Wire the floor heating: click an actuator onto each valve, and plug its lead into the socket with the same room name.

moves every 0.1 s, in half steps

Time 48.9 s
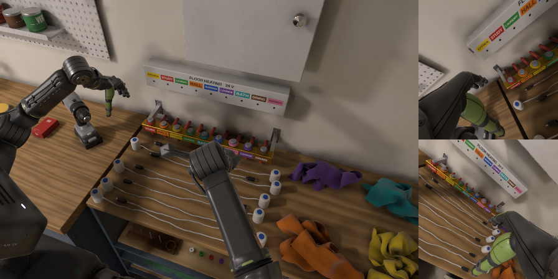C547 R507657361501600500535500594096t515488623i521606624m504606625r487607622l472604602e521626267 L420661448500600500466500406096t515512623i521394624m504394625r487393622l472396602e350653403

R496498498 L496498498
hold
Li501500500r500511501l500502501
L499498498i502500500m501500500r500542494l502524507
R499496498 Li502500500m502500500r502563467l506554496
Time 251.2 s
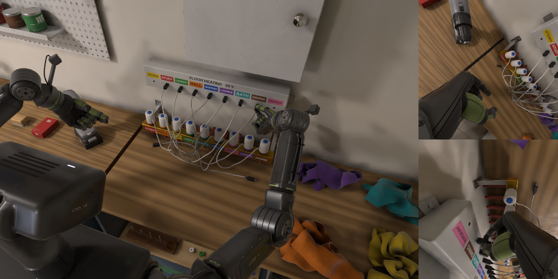C547 R547665439457507590509600496001t514534624i516555626m507545563r490543555l478542551e541671334 L420647413589544493535422448016t515475624i515432626m506456574r490460566l479461559e328648375

R500494504
R500494506
R500492511
R501492515
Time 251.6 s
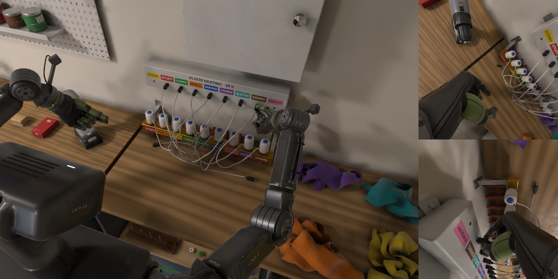C547 R547665439457507590509600496001t515534624i516555626m507545563r490543555l478542551e541670334 L420647412589544493535422448016t515475624i515432626m506456574r490460566l479461559e328648375

R501492515
R500490513
hold
hold
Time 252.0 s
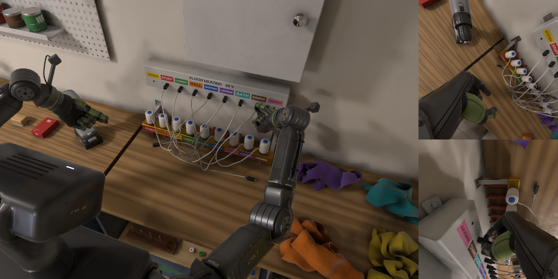C547 R547665440457508590509600495001t514534624i516556626m507545563r490543555l478542551e540669336 L420647412589544493535422448016t515475624i515432626m506456574r490460566l479461559e328648375

hold
R501496504t503513496i503485494 L517506494503504501500
R501498497t501500500i500499500 L535514485507508502500
Rt500498500i500502500 L560524473513512501500
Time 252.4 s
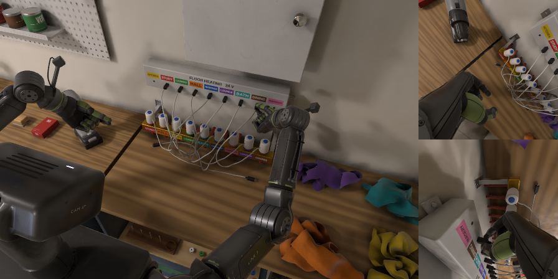C547 R547665440457507590509600496002t514533624i516556626m507545563r490543555l478542551e541670335 L423649411589545491534424445016t515475624i515432626m506456574r490460566l479461559e330649376

R501496497t500496500i499504500 L580532462517516500500
R504496488t500491500i499512499m500500502r500499502l500499501 L594538454520518501500
R509496473t501490500i499513499m500497504r500498506l501497503 L599540450522520502500
R516494456t500496500i499508499m500500505r500499504l501498505 L603540449522520502500
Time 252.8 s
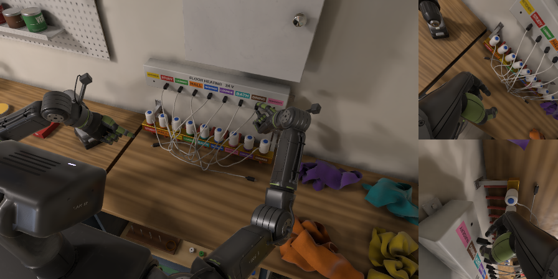C547 R548665438457507590509600496015t514525624i515567625m507544565r490542558l478540552e542671333 L443658403587548487526433430016t515475624i515432626m506456574r490460566l479461559e341653385

R516492439500498500500i500502500m500498505r500497504 L603540449520520501500
R508490424499496498500t500502500i500499500m500500506r500499505l500500502 L603540449520520501500e590520541
R495488412498494494500m500500503l500500502 L600542452522520502500e590518535
R479484403498492490500m500500502r500501503 L592544455524522502500e586522526
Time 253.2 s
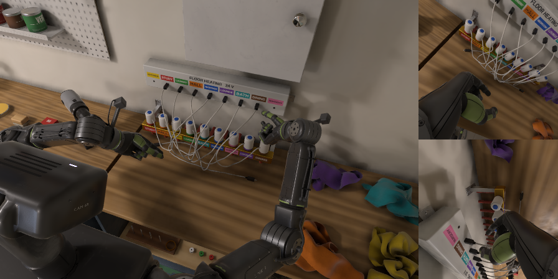C547 R550663423456509589511599496016t515525624i515569625m507543571r490540564l479539556e548677323 L465667392583552481516446418016t515475624i515432626m506456574r490460566l479461559e360657394

R469480399500488487500m499500502r500500502l500500502 L583550459526526501500e580526515
R467478399497482482500e531506439 L567558462531530503500
R470472402498476477500l500500502 L552564468536532504500
R476468407500470470500m500501502 L542568474537534503500
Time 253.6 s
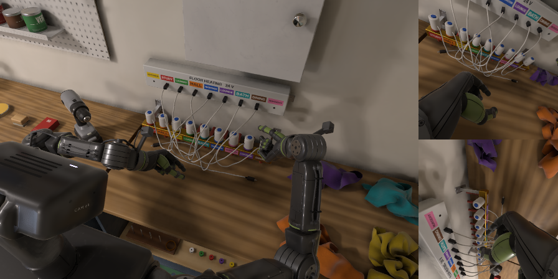C547 R544658401447516583524597497016t515525624i515569625m506543573r490540566l478539558e554679309 L481680384577559476497466406016t515475624i515432626m506456574r490460566l479461559e374663396

R480468411500466466500e534468447 L538572475537536503500
R482466413499462464500e543446431 L538572475537536503500
R484464412499462464500e539438428 L543570473535532502500
R484464416500464466500e531440433 L557564468526522501500
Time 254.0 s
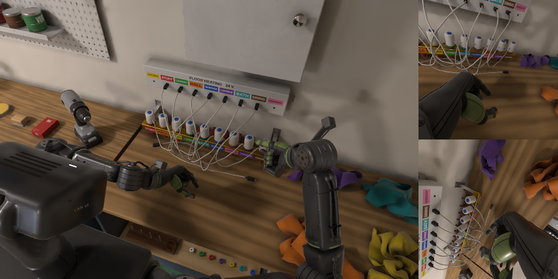C547 R540652382433531568548588506016t515525624i515569625m506543574r490540566l478539559e562669295 L491697379569568475472492404016t515475624i515432626m506456574r490460566l479461559e380671394

R485470425500468470500e523442436 L570560465518514502500
R488478445501476478500e515456448 L582554467509504501500
R491484463499484485500e507474472 L586548472502496499500
R494490483499492492500 L577540495
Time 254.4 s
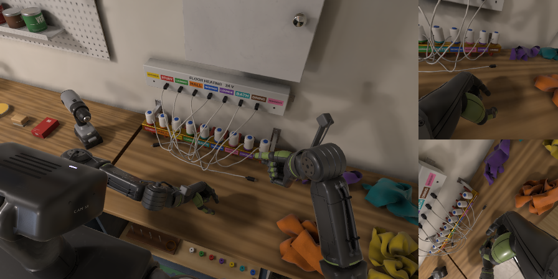C547 R538648368428544555560578516016t515525624i515569625m506543574r490540566l478539559e566659284 L509709372567571477467500406016t515475624i515432626m506456574r490460566l479461559e398680390

R496494495 L562528524500496500500
L546516553e533492496
L534506573e518482504
L528502581e515480505
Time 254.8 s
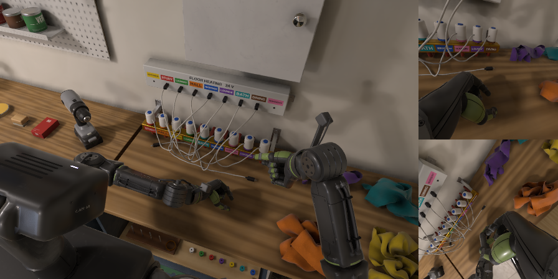C547 R538648368428545554561578516016t515525624i515569625m506543574r490540566l478539559e566659285 L520714381567571478468500405016t515475624i515432626m506456574r490460566l479461559e406679388

L529500583e518478504
L529502585e524478502
R497498499 L529502583e527480498
L526504580e533478496
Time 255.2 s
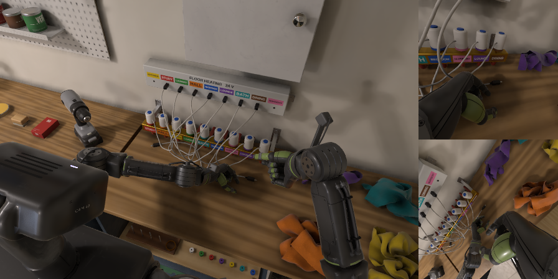C547 R538647368428545554561578516016t515525624i515569625m506543574r490540566l478539559e566659285 L527715400567571477468499405016t515475624i515432626m506456574r490460566l479461559e411675389

L525502572e536480493
L518498553502498499500e533486492
L509498535e523492494
L502498516e513496495
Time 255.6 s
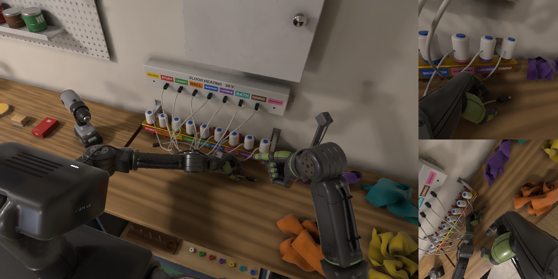C547 R538648368428544554561578516016t515525624i515569625m506543574r490540566l478539559e566659285 L532716412567571478469500405016t515475624i515432626m506456574r490460566l479461559e416671387

Le507500497
hold
hold
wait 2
R493496498 L493498498
